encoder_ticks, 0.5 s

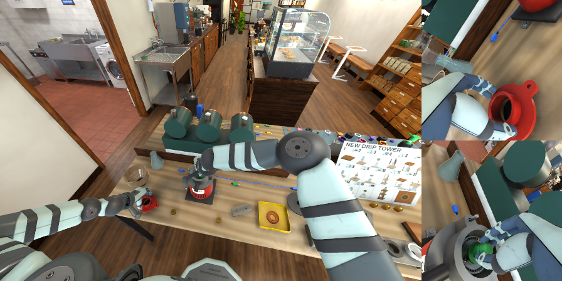R joints 111 -11 56 89 41 16 -16, 491 135 988, 2 2 -100, 89 46 2, 14, tips 13 23 105, 20 49 106, 5 52 105, -8 36 46. L joints 74 90 57 117 6 25 -90, 362 387 850, -1 0 -100, -100 5 1, 57, tips 13 -5 105, 20 -75 106, 6 -74 105, -9 -34 55. Torso joints 828. Base. Head 10 45. Camera 134 18 1563, 70 12 -71, 17 -98 0
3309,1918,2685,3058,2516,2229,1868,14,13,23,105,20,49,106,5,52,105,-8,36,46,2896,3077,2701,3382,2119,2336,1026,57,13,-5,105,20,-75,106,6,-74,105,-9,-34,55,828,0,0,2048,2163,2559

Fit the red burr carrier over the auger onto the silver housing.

3342,1927,2705,3074,2533,2206,1878,40,13,11,104,20,66,106,5,66,105,-8,35,50,2883,3059,2685,3365,2085,2335,1020,32,13,-25,103,19,-63,105,5,-62,104,-9,-34,53,828,0,0,2048,2163,2559
